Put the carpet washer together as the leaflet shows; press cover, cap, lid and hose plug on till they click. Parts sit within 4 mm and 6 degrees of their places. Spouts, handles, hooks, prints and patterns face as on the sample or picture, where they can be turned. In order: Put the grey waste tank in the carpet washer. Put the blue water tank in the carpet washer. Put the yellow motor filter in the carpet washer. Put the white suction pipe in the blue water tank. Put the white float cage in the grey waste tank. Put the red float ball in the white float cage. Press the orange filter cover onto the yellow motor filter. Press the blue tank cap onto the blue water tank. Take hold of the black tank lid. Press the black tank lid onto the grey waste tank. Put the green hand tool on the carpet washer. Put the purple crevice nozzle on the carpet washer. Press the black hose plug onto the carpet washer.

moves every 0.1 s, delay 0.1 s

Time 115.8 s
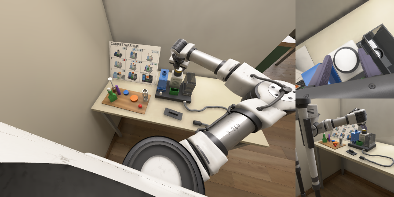C553 R557603396531582548584500446053e584552290

R462490498498496502500
R451496497497495502500
R445500496496494502500
R443503495496493502500
R443504495495492502500
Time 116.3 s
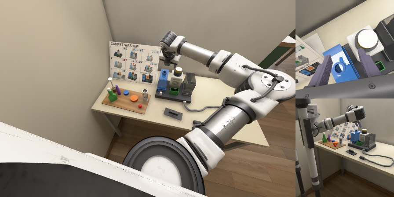C553 R535599394525585546588500453053e577549299

R443504495494491503500
R443504495494490503500
R443504495494490503500
R442504495493490503500
R442504495493489502503
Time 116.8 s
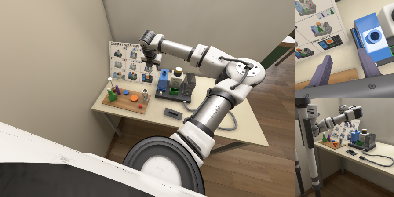C553 R508601392515590541594500467053e568549309

R443504495493489502500
R444504495493489502500
R443504494493490502500
R443503494493490501500
R443503495494490501500
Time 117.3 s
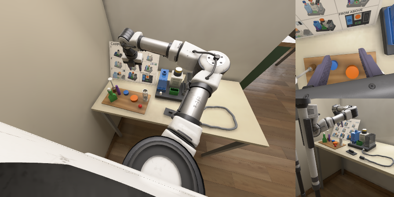C553 R479603389505595531599500485056e552551323

R444503495494491501500
R445504495495492501500
R445504495496493500500
R446507495496494500500
R451509495496495500500
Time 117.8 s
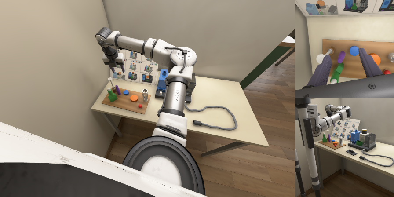C553 R450605387500598521600500500056e530553333

R465513497497496500500
R479514498
R490510499500499501500
hold
hold
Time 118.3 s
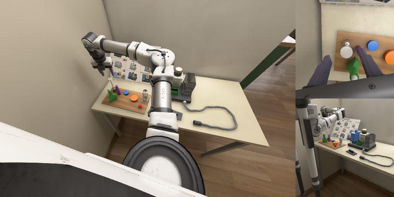C553 R434611385499599517600500506056e516556336

hold
R502510500
R503519499
R503523499
R501518500
